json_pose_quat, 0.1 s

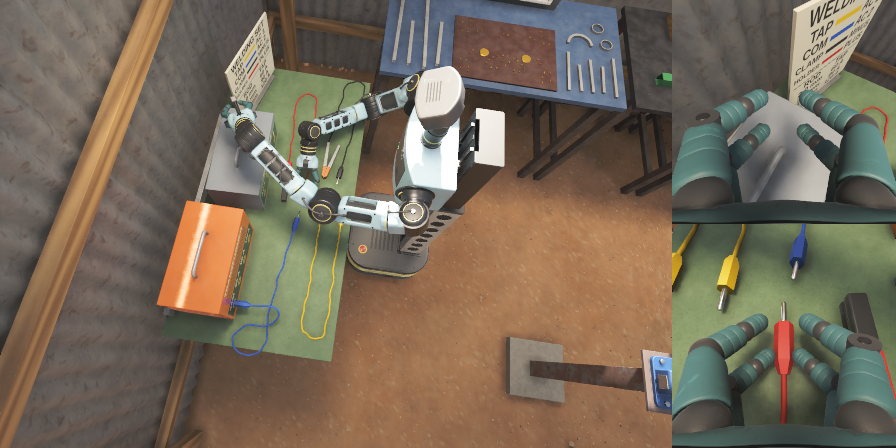R 440 66 829, -4 78 -62, 100 6 0, 26, tips 19 -21 131, 19 21 131, -19 15 130, -19 -16 130. L 689 -67 1090, 45 -72 -53, -85 -53 1, 26, tips 19 21 131, 19 -22 131, -19 -22 131, -19 21 131. Base. Camera 306 642 2204, 0 -31 -95, -99 -14 5
{"right": {"position": [0.440, 0.066, 0.829], "rotation": [0.316, -0.617, -0.655, -0.301], "gripper": 0.026, "thumb": [0.019, -0.021, 0.131], "index": [0.019, 0.021, 0.131], "middle": [-0.019, 0.015, 0.130], "ring": [-0.019, -0.016, 0.130]}, "left": {"position": [0.689, -0.067, 1.090], "rotation": [0.237, 0.767, -0.422, 0.422], "gripper": 0.026, "thumb": [0.019, 0.021, 0.131], "index": [0.019, -0.022, 0.131], "middle": [-0.019, -0.022, 0.131], "ring": [-0.019, 0.021, 0.131]}, "base": [0.000, 0.000, 0.000]}

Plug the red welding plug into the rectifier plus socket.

{"right": {"position": [0.440, 0.065, 0.842], "rotation": [0.313, -0.626, -0.646, -0.305], "thumb": [0.019, -0.022, 0.131], "middle": [-0.019, -0.007, 0.119], "ring": [-0.019, 0.007, 0.119]}, "left": {"gripper": 0.038, "thumb": [0.019, 0.028, 0.131], "index": [0.019, -0.028, 0.131], "middle": [-0.019, -0.029, 0.131], "ring": [-0.019, 0.028, 0.131]}}
